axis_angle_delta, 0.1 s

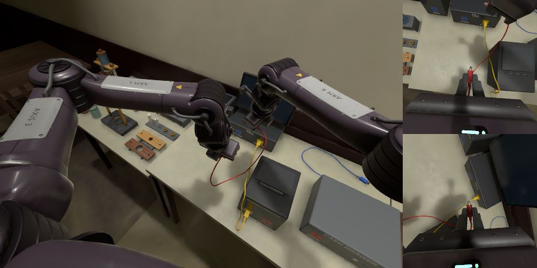R 673 40 243, 39 2 -92, 82 -45 34, 11. L 496 115 244, 40 -6 -91, -16 -99 0, 11. Base. Camera 132 35 733, 63 27 -73, 39 -92 0

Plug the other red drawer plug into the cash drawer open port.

right position: -0.1 -0.1 0.1; gripper: 0.0
left position: -0.1 -0.1 0.1; gripper: 0.0
base: -3.5 -4.8 0.2
